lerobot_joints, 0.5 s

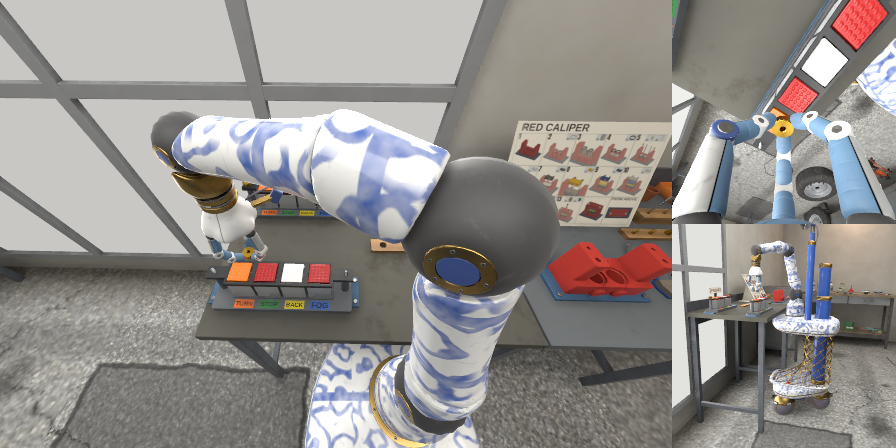R joints -27 9 34 94 -6 79 -122, 288 334 1025, 1 -1 -100, -100 -6 -1, 19, tips 0 -18 146, 14 8 146, -15 8 147. Torso joints 420. Base. Head 0 50. Camera 17 151 1440, 64 0 -77, 0 -100 0
{"j1.pos": -26.6, "j2.pos": 9.2, "j3.pos": 33.7, "j4.pos": 94.3, "j5.pos": -6.1, "j6.pos": 78.5, "j7.pos": -122.3, "grip.pos": 13, "thumb_x.pos": 0.0, "thumb_y.pos": -18.5, "thumb_z.pos": 146.4, "index_x.pos": 14.4, "index_y.pos": 8.3, "index_z.pos": 146.4, "middle_x.pos": -14.7, "middle_y.pos": 8.1, "middle_z.pos": 146.7, "t1.pos": 420.0, "forward.pos": 0.0, "left.pos": 0.0, "turn_left.pos": 0.0, "pan.pos": 0.1, "tilt.pos": 50.1}

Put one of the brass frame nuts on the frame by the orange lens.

{"j1.pos": -36.8, "j2.pos": 24.9, "j3.pos": 37.1, "j4.pos": 79.7, "j5.pos": -15.4, "j6.pos": 80.5, "j7.pos": -123.7, "grip.pos": 2, "thumb_x.pos": 0.0, "thumb_y.pos": -6.2, "thumb_z.pos": 141.1, "index_x.pos": -2.6, "index_y.pos": -0.8, "index_z.pos": 137.3, "middle_x.pos": 3.0, "middle_y.pos": -1.6, "middle_z.pos": 136.6, "t1.pos": 420.0, "forward.pos": -0.1, "left.pos": -0.2, "turn_left.pos": 0.0, "pan.pos": 0.1, "tilt.pos": 50.1}
